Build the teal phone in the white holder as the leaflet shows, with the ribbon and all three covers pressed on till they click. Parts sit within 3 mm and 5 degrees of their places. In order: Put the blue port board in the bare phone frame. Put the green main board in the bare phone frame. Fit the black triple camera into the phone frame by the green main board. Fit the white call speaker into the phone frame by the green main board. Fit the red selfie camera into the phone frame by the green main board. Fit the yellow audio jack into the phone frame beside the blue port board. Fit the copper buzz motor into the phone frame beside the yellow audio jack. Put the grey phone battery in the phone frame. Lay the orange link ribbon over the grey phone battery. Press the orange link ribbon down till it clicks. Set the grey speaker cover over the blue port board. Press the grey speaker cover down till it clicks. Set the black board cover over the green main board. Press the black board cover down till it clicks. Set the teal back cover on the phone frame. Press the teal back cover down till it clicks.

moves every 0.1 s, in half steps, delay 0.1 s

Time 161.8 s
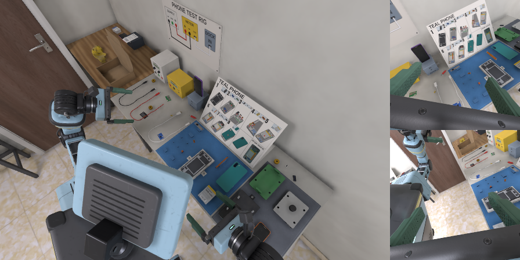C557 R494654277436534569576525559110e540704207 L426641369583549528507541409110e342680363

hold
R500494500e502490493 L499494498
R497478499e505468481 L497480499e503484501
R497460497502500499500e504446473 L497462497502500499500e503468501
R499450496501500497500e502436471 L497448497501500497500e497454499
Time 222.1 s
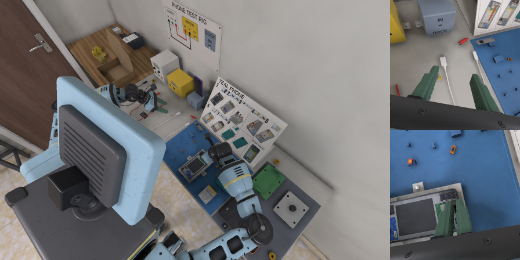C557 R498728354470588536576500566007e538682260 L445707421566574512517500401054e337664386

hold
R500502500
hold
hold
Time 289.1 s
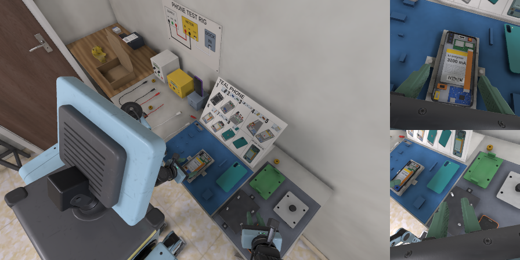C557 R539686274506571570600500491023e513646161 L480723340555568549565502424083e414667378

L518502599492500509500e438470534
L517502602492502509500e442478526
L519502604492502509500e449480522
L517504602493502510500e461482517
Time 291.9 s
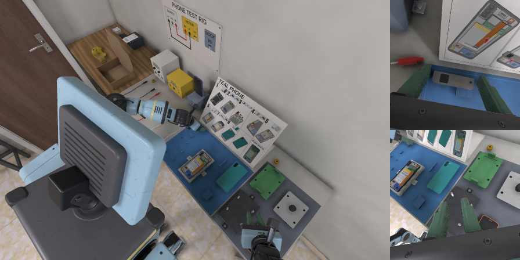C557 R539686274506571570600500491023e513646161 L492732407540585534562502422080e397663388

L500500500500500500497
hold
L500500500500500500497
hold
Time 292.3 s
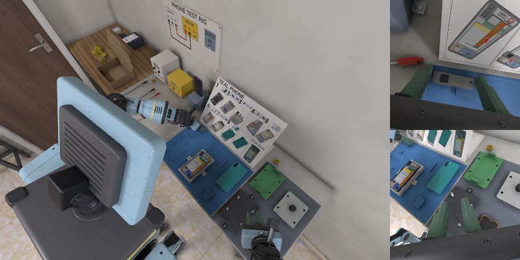C557 R539686274506571570600500491023e513646161 L492732407540585534562502422074e397663388

L500500500500500500497
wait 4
L502494499
L501486494
L496470475503498498500
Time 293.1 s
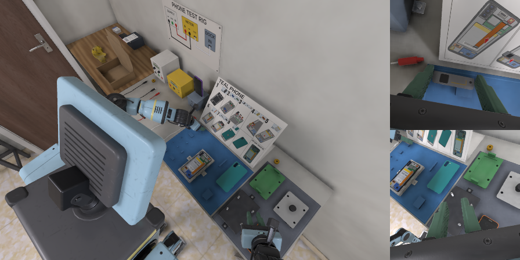C557 R539686274506571570600500491023e513646161 L492731407540585534562502422071e397663388

L488462454504498495500e485472507
L483468428505500494500e484474505
L478480409507500492500e488488504
L477490394507498490500e496500501
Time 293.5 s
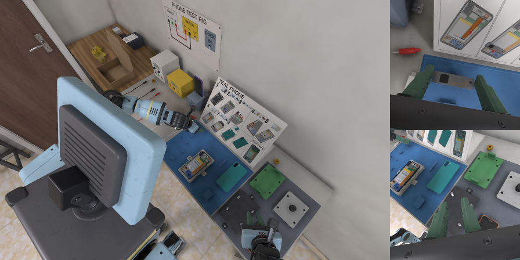C557 R539686274506571570600500491023e513646161 L490725397543582537563502422071e394658389

L477498394507498490500e508508497
L477496394508498491500e518512494
L476502390507498492500e530518490
L479498393506498491500e539520485
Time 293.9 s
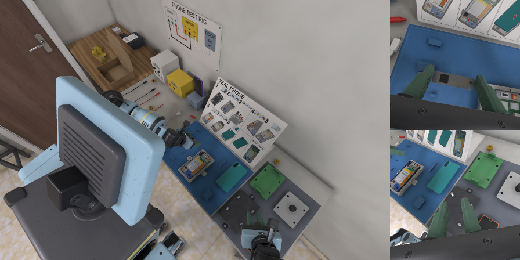C557 R539686274506571570600500491023e513646161 L485723375548576542564502423071e395659388

L477498394508500491500e550522480
L474500394508500491500e559526472
L479498396508498491500e566528465
L479502403507498492500e570526457
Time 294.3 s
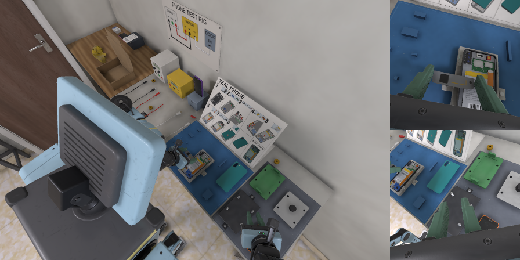C557 R539687274506571570600500491023e513646161 L480724354553571547564502424071e405664384

L481508416507498492500e575506453
L489512446e559492462
L495512474e533490477
L497508492500500500500e513494490
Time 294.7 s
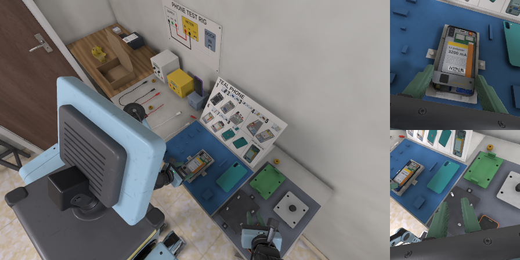C557 R539686274506571570600500491023e513646161 L476725334557564551566502424071e419666375

hold
L500502500
hold
hold
hold
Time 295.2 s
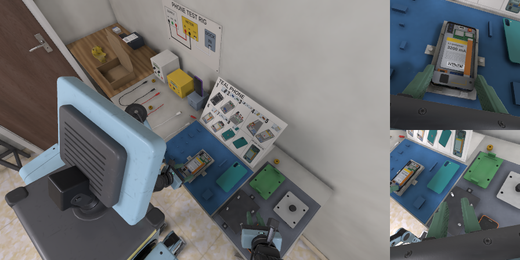C557 R539686274506571570600500491023e513646161 L476726333557564551566502424071e421665374

L500502500e505492496
L500504500e508486494
L500506500e508484494
L501506502e508486494
L501506502e505492496
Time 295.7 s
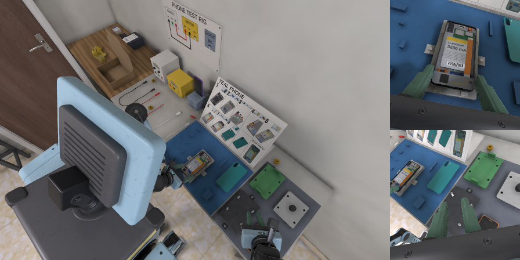C557 R539686274506571570600500491023e513646161 L476726333557564551566502424071e422663373

hold
hold
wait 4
L500502500500500500505
hold
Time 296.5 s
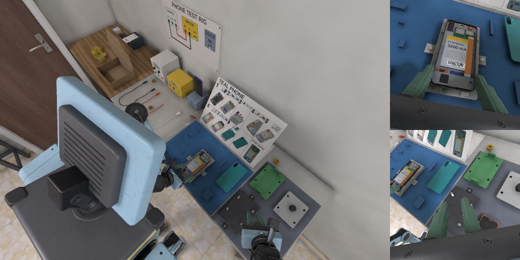C557 R539686274506571570600500491023e513646161 L476727333557564551566502424071e423662372

hold
hold
L500496500
L500492500
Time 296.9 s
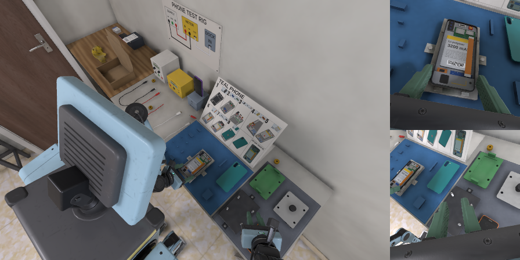C557 R539686274506571570600500491023e513646161 L476727333557564551566502424076e423662372

L499486498
L498482497
L498484497500500500508
hold
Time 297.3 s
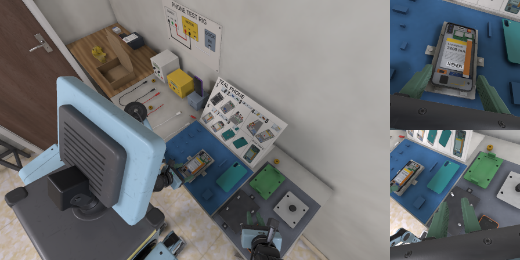C557 R539686274506571570600500491023e513646161 L475724333557564551566502424076e423661373

hold
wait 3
L501508502500500500460
L502516503500500500460
L502514503500500500460
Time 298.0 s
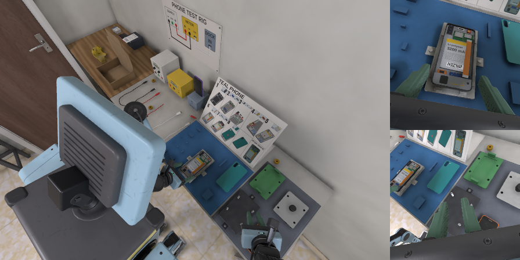C557 R539686274506571570600500491023e513646161 L475724333557564551566502425078e422661373

L501504502500500500460
L500502500500500500460
L500506500500500500472
L500514500
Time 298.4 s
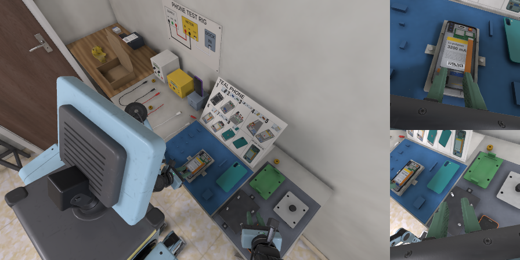C557 R539686274506571570600500491023e513646161 L476726333557564551566502425028e422662373

L500516500
L497518500
L497522500
hold
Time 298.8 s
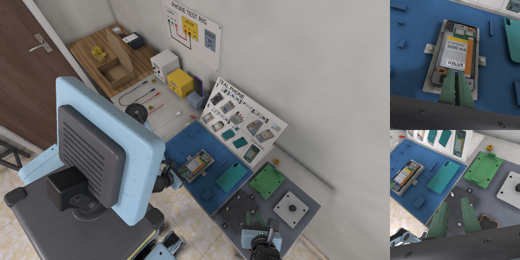C557 R539686273506571570600500491023e513646161 L476727333558563552566502425004e423663372

hold
L497512502
L497502502e500490503
L505488506e498480504
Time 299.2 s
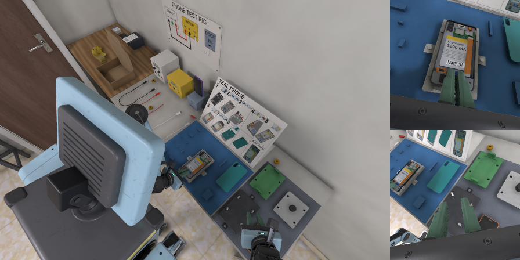C557 R539687273506571570600500491023e513646161 L476727333558563552566502425004e423663372

L512472509498500501540e494474505
L515470513500500500540
L515482513500500500540
L510494510500500500540
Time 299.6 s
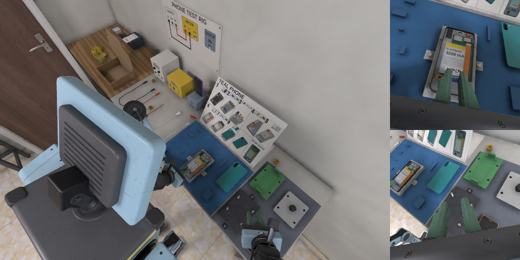C557 R539686274506571570600500491023e513646161 L478723335557564551566502424019e422659373

L504496505500500500540
L500498500500500500536
hold
hold
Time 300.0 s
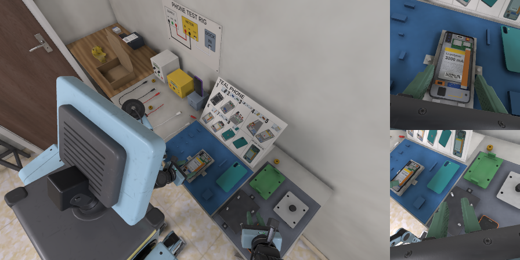C557 R539686274506571570600500491023e513646161 L479722336557564551566502425077e421658374

hold
L490502513498506504462
L478502527495514506500
L462502549492522509500e416464554
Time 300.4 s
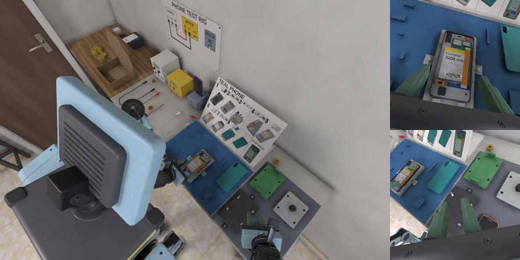C557 R539686274506571570600500491023e513646161 L478722337557565550564502424076e420657375

L450502566491528512500e386454559
L443502571491530514500e365452557
L442500572492532516500
L442500572492532516500e349478532
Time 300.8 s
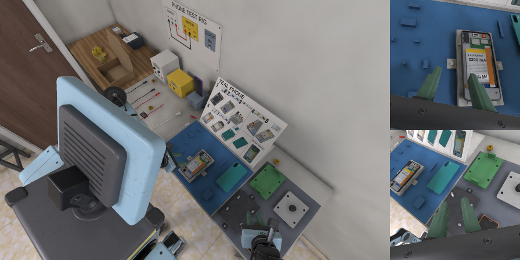C557 R539686274506571570600500491023e513646161 L470722348559572537551502414046e397649387

L443500574492532516500e349498519
L441502575493532518500e359506507
L443504574496534518500e388488495
L446500571498534517500e424464485
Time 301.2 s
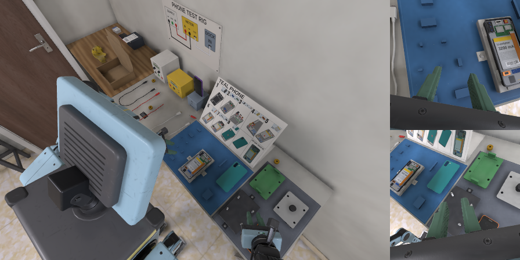C557 R539686274506571570600500491023e513646161 L456723366555582517527502404046e366646392

L446502571499532518500
L448500570501530517500
L446502568501530517500e454498490
L445504570502530519500e450530493
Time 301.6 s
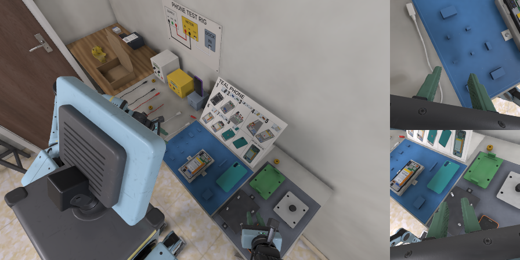C557 R539686274506571570600500491023e513646161 L444723381546589504503502400046e352639389

L442504572502532519500e454550495
L440502573505534519500e464546495
L439506572505534519500e480532497
L440502573506532518500
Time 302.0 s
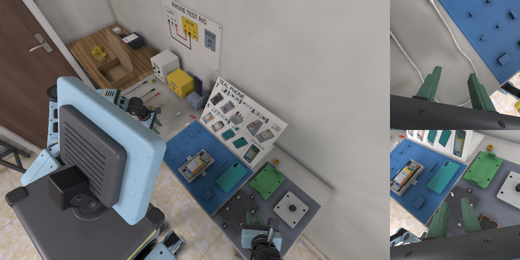C557 R539687274506571570600500491023e513646161 L432723396533594495480502402046e342647388

L440504573507532520500
L440502573509532518500
L440504573509534518500
L439506572511532517500
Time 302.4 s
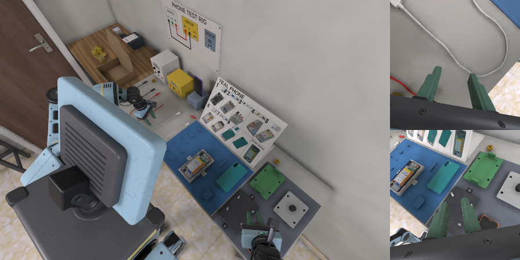C557 R539686274506571570600500491023e513646161 L419724412519598493457502410046e340649388

L442506572512532516500e506494501
L444514568512530516500
L449524562511528514500
L461534542507520510500
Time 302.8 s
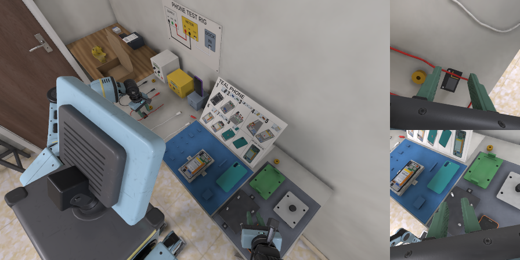C557 R539686274506571570600500491023e513646161 L407725427506600498437502423046e341649388

L478528524506512505500
L493516510
hold
hold
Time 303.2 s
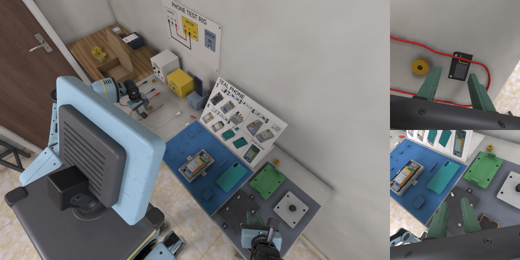C557 R539686274506571570600500491023e513646161 L401731433501600501429502430046e342651389

L500500500
L498500501500500500494
L499504496
L503510488502498499500
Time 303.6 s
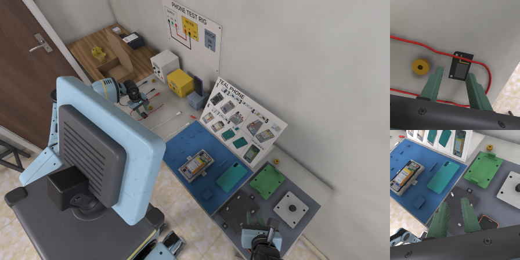C557 R539686274506571570600500491023e513646161 L401731433501600501429502430040e343651389

L503516485
L500518487500498497500
L500514493
L500510497
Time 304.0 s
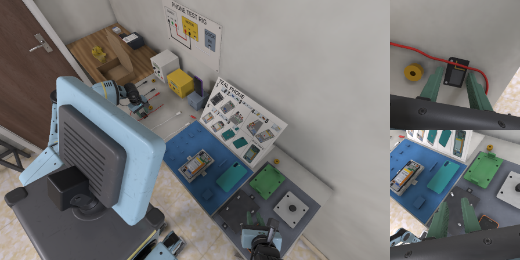C557 R539686274506571570600500491023e513646161 L401734431503600502430503429040e341652388

hold
hold
L502506499498500504500
L502506499495500506500
L502504499494500505500
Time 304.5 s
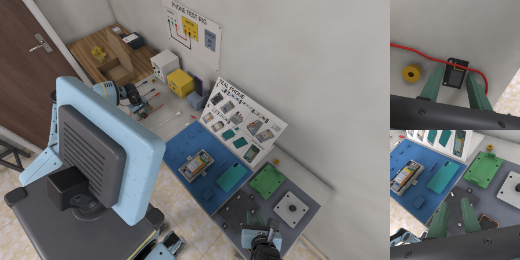C557 R539686274506571570600500491023e513646161 L401734431502600502430503429040e342652388

hold
hold
L502504499502500499500
L502504499503500498500
